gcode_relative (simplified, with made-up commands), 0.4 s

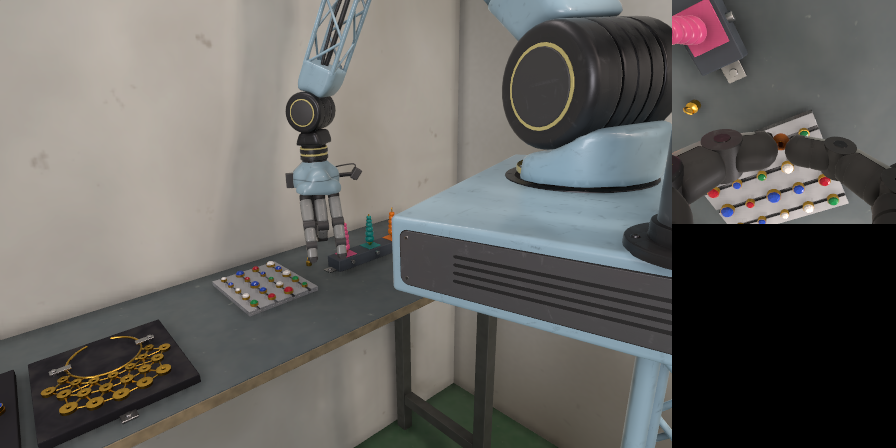R 594 -121 114, 1 1 -100, -76 65 0, 5, tips 0 -17 158, 30 99 175, 0 11 160, -30 99 175. Base. Camera -55 582 457, 62 -72 -31, -77 -63 -7

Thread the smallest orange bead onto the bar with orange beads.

G91 G1 X-7.5 Y-89.2 Z20.3 A-0.5 B-0.2 C-3.0 S0.0
